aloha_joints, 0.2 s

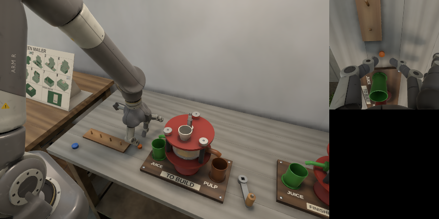R joints -22 21 -16 129 3 34 -21, 470 53 61, 3 0 -100, 99 16 3, 30, tips 0 -28 176, 30 125 157, 0 25 178, -30 125 157. Torso joints 703. Base. Camera 96 -404 658, 60 51 -61, 63 -78 -3
[-0.384, 0.372, -0.280, 2.255, 0.058, 0.587, -0.371, 0.19, 0.000, -0.028, 0.176, 0.030, 0.125, 0.157, 0.000, 0.025, 0.178, -0.030, 0.125, 0.157, 0.703, 0.000, 0.000, 0.000]

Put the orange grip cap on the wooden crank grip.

[-0.381, 0.381, -0.275, 2.262, 0.069, 0.568, -0.370, 0.20, 0.000, -0.028, 0.176, 0.030, 0.125, 0.157, 0.000, 0.026, 0.178, -0.030, 0.125, 0.157, 0.703, 0.000, 0.000, 0.000]
